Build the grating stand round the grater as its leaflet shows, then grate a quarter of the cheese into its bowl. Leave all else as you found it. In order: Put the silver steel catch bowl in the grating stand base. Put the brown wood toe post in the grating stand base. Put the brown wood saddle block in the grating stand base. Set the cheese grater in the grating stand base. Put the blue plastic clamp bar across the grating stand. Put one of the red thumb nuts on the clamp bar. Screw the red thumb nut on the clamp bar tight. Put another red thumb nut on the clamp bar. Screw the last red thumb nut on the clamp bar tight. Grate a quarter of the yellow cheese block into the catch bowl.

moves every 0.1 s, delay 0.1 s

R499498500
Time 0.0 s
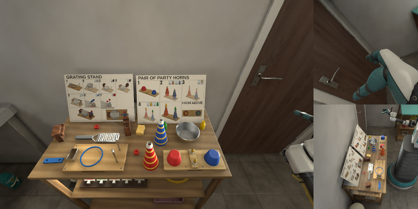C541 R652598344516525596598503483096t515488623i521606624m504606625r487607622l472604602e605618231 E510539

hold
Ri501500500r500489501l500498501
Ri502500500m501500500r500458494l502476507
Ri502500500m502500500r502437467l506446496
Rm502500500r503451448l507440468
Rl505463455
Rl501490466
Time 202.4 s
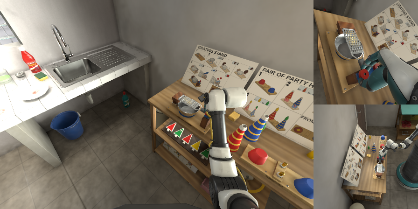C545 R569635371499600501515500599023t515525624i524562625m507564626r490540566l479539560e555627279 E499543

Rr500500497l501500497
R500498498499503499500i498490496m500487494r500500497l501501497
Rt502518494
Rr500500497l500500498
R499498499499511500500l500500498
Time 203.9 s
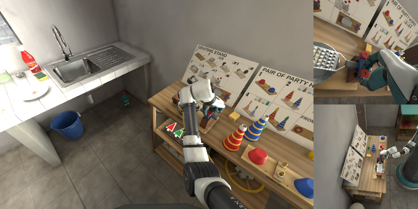C545 R569635370500600501590499543020t515527624i524561625m507564626r490542556l478542551e537621287 E499543

R498498498499476500500t500499500i500501500m500501500r500499501l500499500
R498499498500461500500t500497500i500503500m500503500
R499499499500451500500t499494500i499504500m501504500
R499499499500446500500t499494500i499508500m500506499r500499502l500500501
R500498499500444500500t499498500i499508500m500504499r500499506l501499505
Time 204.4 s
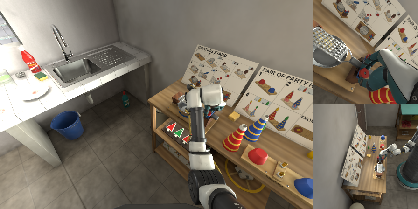C545 R569635370500600500561500579027t515524624i524565626m507568626r490541557l478541551e542625282 E499543

R499498499500443500500i500504500m499502499
R499498499500443500500t500502500m499500500l501499502
R499498499500443501500r500500502l500500502
R499497499500443501500t500505500i500494500m500495500r500500503l500499504
R499497499500443501500t500505500r500500503
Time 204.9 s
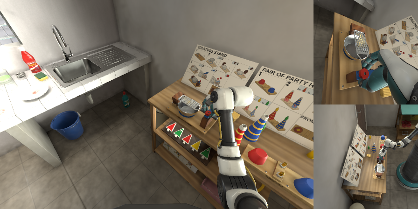C545 R569635370501600500470501595034t515523624i524571626m506571625r490540563l478540556e565625280 E499543

R499497499500446501500i500494500m500495500
R499497500500456501500t500499500i500494500m500495500
R499497500500471501500i500494500m500495500
R499497499500501501500i500499500m500495500
R500498498500530501500m500495500
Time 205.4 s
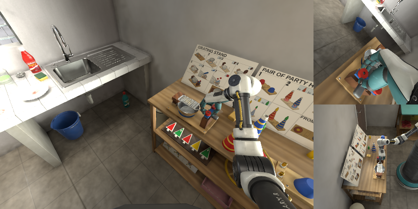C545 R569635370501600500411501545025t515524625i524564626m506563625r490540566l478539560e574613290 E499543

R500498497500548500500m500495500
R499498498500551500500t500506499i499495499m500497499
R499499499500551500500t501513497i499491498m499492496r500500498l501501498
R500499500501548500500t502520495i498489497m499488494r500500497
R500498499501532499500t502520495i498490497m499487494r500500497l501501497
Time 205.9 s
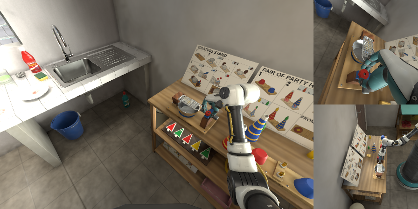C545 R569635370499600500460500592022t514525624i524561626m507563627r490540566l479539559e569623280 E499543

R500498498500514499500t502517495i499492497m499489495r500500497
Rt503513497i499494498m499491496r500500497l500500498
Rt503515496i499493497m499489495r500500497l500500498
Rt503517495i498491497r500500497l500500498
R500498499500510499500t502519494m500487494l500501498
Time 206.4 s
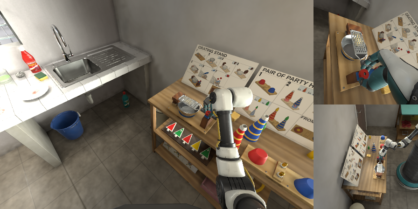C545 R569635370499600500487500599021t515526624i524561625m506563626r490540561l479540555e562626279 E499543

R500498499500529499500t502519495i498490497r500501497l500501498
R500498499500544500500l500501498
R499498499500550500500l500501498
R499498498500540499500t504519495r500501499
R499498498499522499500
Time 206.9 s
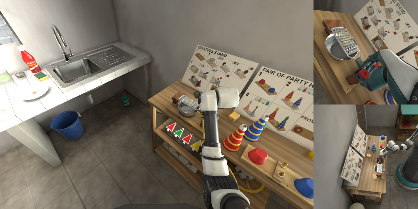C545 R569635370499600501536500593020t513526624i524560625m507564626r490541557l478541552e549627280 E499543

R500498498499507499500
Rt507519495r499501499
hold
R499498498500503500500
R499498498500519500500
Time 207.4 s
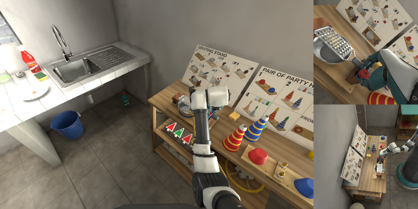C545 R569635370500600501554500584020t513527624i524560625m508564626r490542556l478542551e544626281 E499543

R499498498499537500500
R499498498499549500500t508519495m498486494r500501500
R499498498499548499500
R499498497500532499500
R499498497499514500500
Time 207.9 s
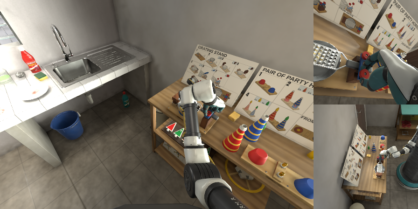C545 R569635370500600501591500542021t512527624i524560625m507565627r490543556l478542551e537620287 E499543

Rt511519495
R499498497499501500500
hold
Rt512519494m499485493
R499498497499494501500t507509498i499495498m499492497
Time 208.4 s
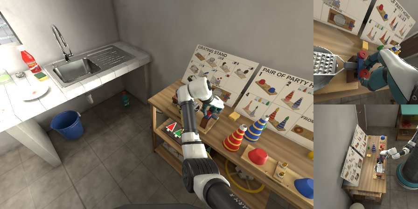C545 R569635370501600501595499531020t511527624i525560625m506565627r490543556l478542551e536619289 E499543

R499498497499483501500t500499500i500499500m501500500
R499498498499469500500t499498500i500502500m501502500
R498499498500456500500t499496500i499504500m500504500
R499499499500447500500t500493500i499510499m500507499r500499502l500499501
R499499499500443500500t502495500i499510499m500505499r500500504l500500503
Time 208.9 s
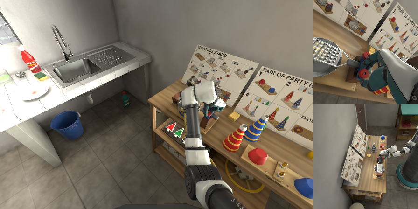C545 R569635370500600500578500563026t511525624i525564626m507567627r490543556l478542551e539623284 E499543

R500498500500443500500t503500500i499506499m500502499r500499504l500499504
R499498500500443500500i500501500
R499498499500442500500m500499500r500497504l501498504
R498498499500442500500i500499501m500499500r500498504
R498497499500443501500t501504501i500496501m500495500r500499505l501499504
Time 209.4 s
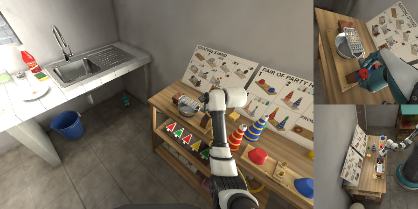C545 R569635370501600499494501600034t514522624i524572625m506572625r490541561l478540556e560626279 E499543

R498496499500443501500i500495500m500494499
R499496499501449502500t501504500i500494500m500494500
R499496499501460502500t500501500i500493500m500495500
R499497499501484501500m500495500
R498497499501516500500i500493500m500499500
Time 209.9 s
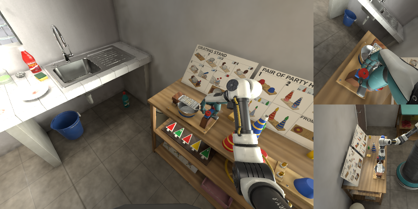C545 R569635370501600500420501560025t516525625i524565626m506565626r490540566l479539560e574616287 E499543

R499498499501540500500t500510498i499496499m500498499r500500499l500500499
R499498498500549500500t501518495i498494497m500494497r500500497l500500497
R500498499500551500500t503523493i498492496m499490495l501500497
R499498500500551500500t504515496i498494497m499491496r500500497
R500497500501540500500t508515496i498493498m499490496r500500497l501501497
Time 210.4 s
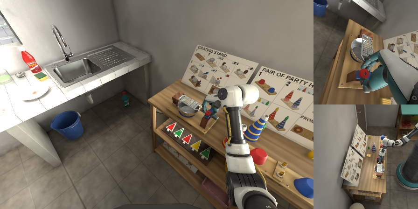C545 R569635370500600499465500594021t511528624i525562625m507565626r490540564l479539558e567624280 E499543

R498497500501522499500t510517495i498491497
R498497499500507499500t513520494i498490497m500490496r500500497l500500498
Rr500501497l500500498
Rt514520494l500500498
Rt511515497i498492498m499493498r500500498
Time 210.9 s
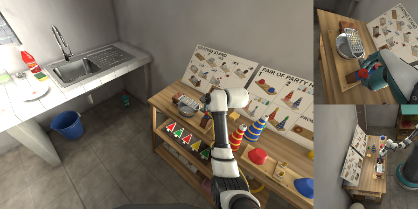C545 R569635370500600500501500600019t509528623i524562625m507563625r490540559l479540554e558627279 E499543

Rt504505499i499497499m499497499r500499501l500500501
Rt500499500i500501500m500501500
Rt500497500i500503500m500503500
Rt501495500i500505500m500505500
Rt505489500i500513500m500512500r500500503l500500502
Rt506490500i500511500m500510500l500500503
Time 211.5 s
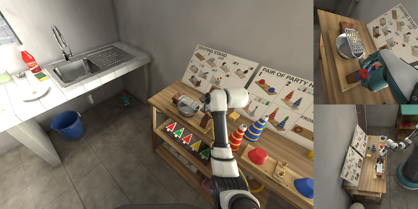C545 R569635370500600500501500600026t508524624i524565625m506566625r490540560l478540554e558627279 E499543

Rt505496501i499507500m500506500r500501503
Rr500501503
Rr500500502l500500502
Rt501501500r500500502
Rr500500502
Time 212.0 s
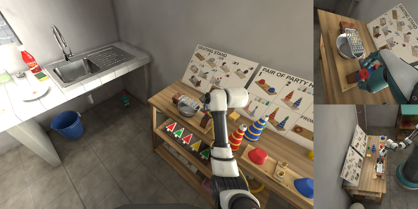C545 R569635370500600500501500600044t514517625i524576625m506576625r490540565l478540558e558627279 E499543

Rl501500501
Rl501499501
R499497499
R499493499
R499487499
R499482499
R499479499
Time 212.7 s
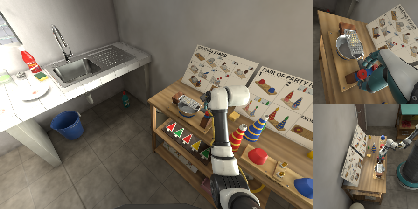C545 R569632370500600500501500600043t515518624i524576625m506576625r490540566l479539560e558626280 E499543

R499475499
R499473499
R499480499
hold
hold
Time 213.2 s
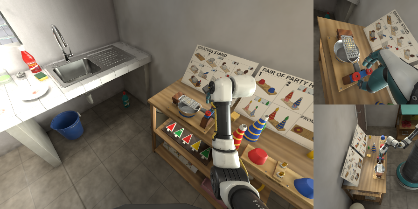C545 R569622370500600500501500600043t515518624i524576625m506576625r490540566l479539560e558622285 E499543

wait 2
B500499501
B499494510
B498483525
B497471543
B496462555
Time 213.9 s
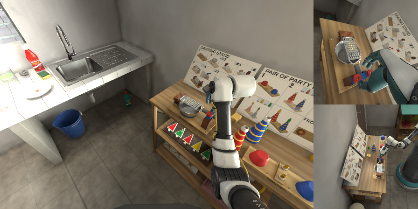C545 R570622370500600500501500600043t515518624i524576625m506576625r490540566l479539560e561622285 E499543

B496458561
B496460559
B497466551
B498475537
B499488519
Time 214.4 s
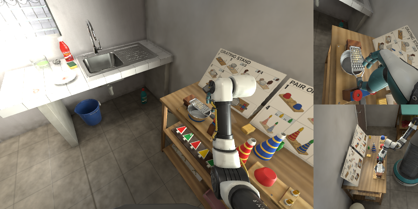C545 R569622370500600500501500600043t515518624i524576625m506576625r490540566l479539560e557622286 E499543

hold
hold
hold
hold
hold
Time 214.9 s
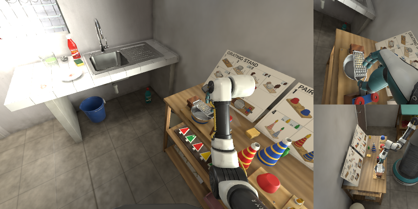C545 R569622370500600500501500600043t515518624i524576625m506576625r490540566l479539560e559622285 E499543

hold
hold
hold
hold
hold
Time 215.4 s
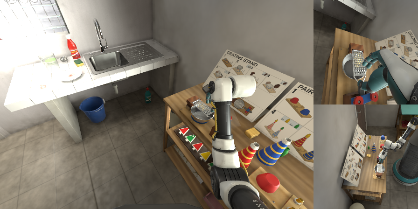C545 R569622370500600500501500600043t515518624i524576625m506576625r490540566l479539560e558622285 E499543

R515498496500498500500t500497500i500503500m500503500
R531498493500495501500t500490500i500510500m500510500
R545498491500493501500
R550499490500492501500
R551498490500492501500
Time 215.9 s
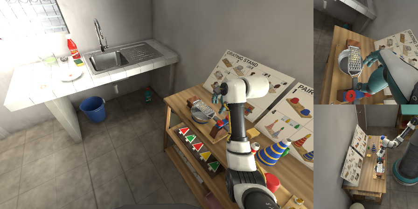C545 R579622368499600500495500600059t515510625i524584626m506584625r490540566l479539560e573621281 E499543

R551498489500492501500m500501500
R550498490500492502500
R551499490500493502500
R552501490500493501500
R551505490500492501500
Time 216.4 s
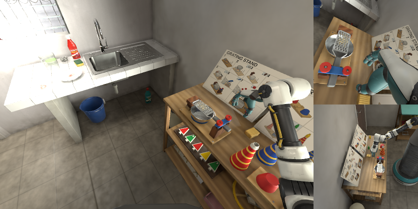C545 R605623364497600499481501598063t515508624i524586625m506586625r490540566l479539560e601609270 E499543

R548512491501492501500
R546518491501492501500
R538527492500492501500
R530533494500493501500
R518534496500495500500
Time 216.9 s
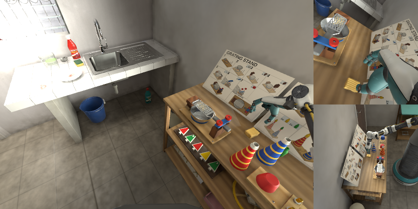C545 R628630360495600498468500595063t515508624i524586625m506586625r490540566l479539560e611600266 E499543

R508529497
R501516498500499500500
R499505498
R499498499
hold
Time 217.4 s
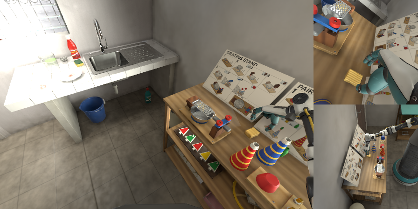C545 R634643359495600498463500593063t515508624i524586625m506586625r490540566l479539560e609601269 E499543

hold
R499511499500500499500
R498524499
R498530499
R499527499
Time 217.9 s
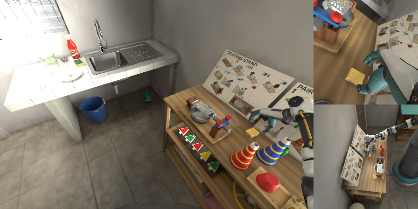C545 R634649359495600498463500593063t515508624i524586625m506586625r490540566l479539560e607602269 E499543

R499522499
R499518498t500505500i500495500m500495500
R499513499
R498511499i500495500m500495500
Rt500504500i500495500m500495500
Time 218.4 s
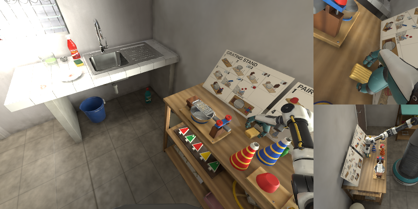C545 R634660359495600498463500593055t515512624i524581625m506582625r490540566l479539560e604605272 E499543

R499501498t500504500i500495500m500495500
Rt500504500i500495500m500495500
Rt500504500i500495500m500495500
Rt500504500i500495500m500495500
Rt500504500i500495500m500495500
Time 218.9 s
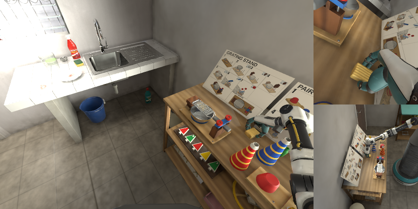C545 R634661359495600498463500593043t515517625i524574626m506575625r490540566l479539560e603605272 E499543

Rt501506499i500497499m500497499
Rt502522495i499490498m500491497r500500497l500501498
Rt503536489i498484496m499485494l501500497
Rt504539486i498481494m499482493r500500497l501500497
Rt504539486i498479494m499480493r500500497l501500498
Rr500500497l500500498
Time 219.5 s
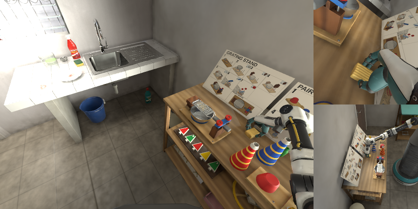C545 R634661359495600498463500593037t515520624i523572625m506573625r490540563l479539557e603605272 E499543

Rr500500497l500500498
R499494499r500500497l500500498
R499488499
R498480499500502500500r500501497l500501498
R497473499500504500500
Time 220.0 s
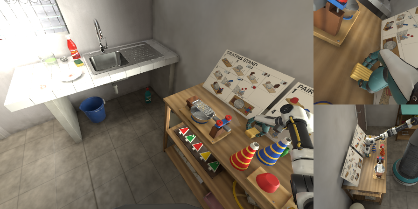C545 R634660359495600498463500593037t515520624i524572625m506572625r491540559l479539554e603605272 E499543

R494466501500508500500
R490461502500513500500r499501499l500501499
R487457504500517500500
R484457505500519500500
R482458506500519500500r500501499l500501499
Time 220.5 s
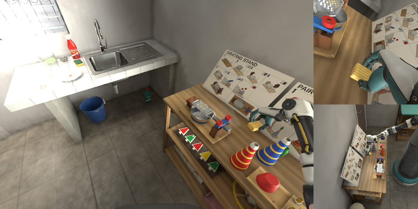C545 R631644360495600499480500598037t515520624i524572625m506572625r490541557l478541552e608605265 E499543

R479459508500520500500
R475463510500520500500
R471468512500519500500
R467474514500519500500
R463479515500519500500
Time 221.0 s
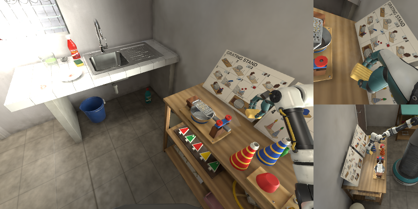C545 R620626365495600500513500599037t515520624i524572625m506572625r490542556l478542551e603608268 E499543

R460485516500520500500
R459490517500520500500
R458495517500519500500
R458498517500519500500
R458499517499519500500
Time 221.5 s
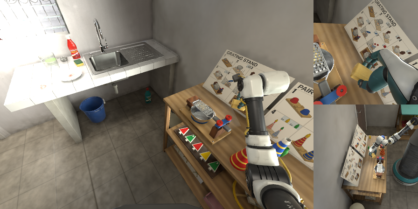C545 R602619373495600503545500589037t515520624i524572625m506572625r490542556l478542551e579615284 E499543

R458498517499519500500
R458498517499519499500
R458498516500520499500
R459500516500519499500
R460504516500519500500
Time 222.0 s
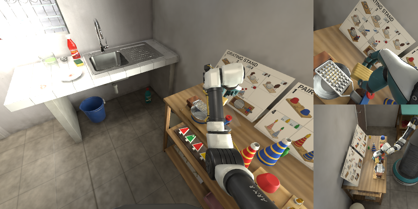C545 R582620382496600503572501569037t515520624i524572625m506572625r490542556l478542551e552613296 E499543

R468513513500516500500
R480522507500510500500
R492522502500504499500
R498512499t503538486r500501500
R499502499501500500500
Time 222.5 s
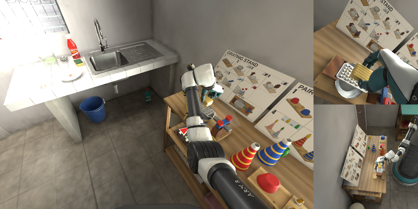C545 R569627387497600504586501551037t515520624i524572625m506572625r490542556l478542551e540609299 E499543

hold
hold
R499507499501501500500
R499517499
R498521499501502500500
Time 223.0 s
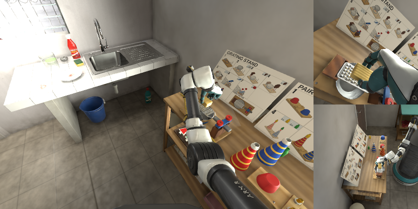C545 R569629388497600505586500551037t515520624i524572625m506572625r490543556l478542551e540610298 E499543

R498515499
R499507499502501500500
R499501499501500500500
hold
hold
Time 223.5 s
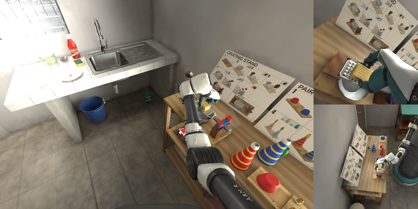C545 R569636388497600507587499549037t514520624i524572625m506572625r490543556l478542551e540612296 E499543

R491501514
R485502523
R492502509
R508502481
R520502462
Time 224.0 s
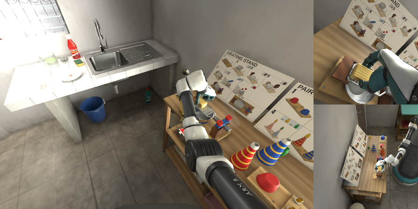C545 R566636393497600507587499549037t513520624i524572625m506572625r490543556l478542551e538607300 E499543

R520502462
R506502487
R489502516
R477502535
R476502535
